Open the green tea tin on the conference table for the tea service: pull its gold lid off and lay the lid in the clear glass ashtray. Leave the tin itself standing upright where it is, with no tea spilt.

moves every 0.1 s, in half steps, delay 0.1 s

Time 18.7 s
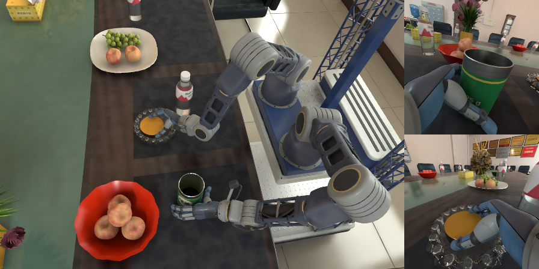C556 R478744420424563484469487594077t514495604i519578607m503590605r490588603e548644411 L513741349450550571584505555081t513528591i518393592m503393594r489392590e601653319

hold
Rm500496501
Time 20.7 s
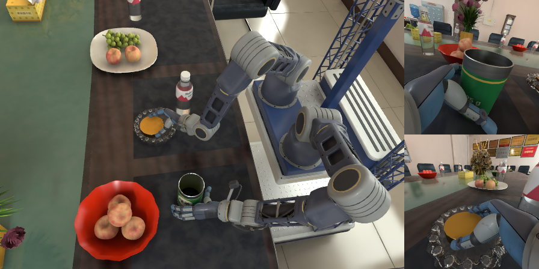C556 R478743420424563484469487594076t514495604i519578607m502588606r489588602e549643411 L513741349450550571584505555081t513528591i518393592m503393594r489392590e601653319

R502464498498502500500r501499501 L523474470
R502458498 L532462454
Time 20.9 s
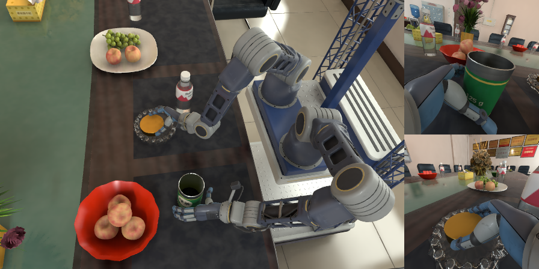C556 R478740420424563484469488594076t514495604i519578607m502588606r489588602e550641412 L514739347450550571584505555081t513528591i518393592m503393594r489392590e602652319

R508450491496502499500 L540452445
R521436480495504497500 L543446442
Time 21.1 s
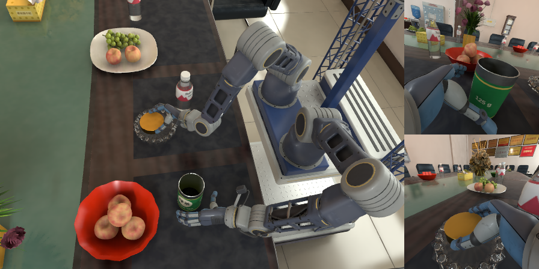C556 R478735420424563484470488595076t514495604i519578607m502588606r489587603e552637414 L518735341450550571583505555081t512528591i518393592m503393594r489392590e607649321

R531428468495504497500 L543444444
R542430458495504497500m501496500 L541444443
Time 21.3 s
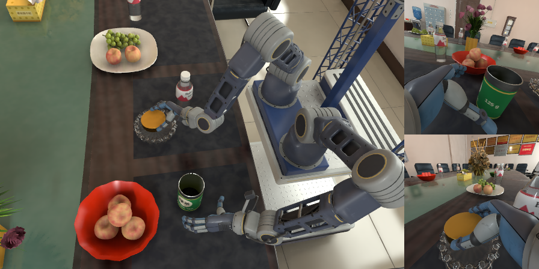C556 R481728417425564483472491595076t514495604i519578607m502588605r490587603e556632417 L522729335450550571583505555081t512528591i518393592m503393594r489392590e612644324

R544442456494506499500 L537448451
R537458461496504499500m501496501 L531456462
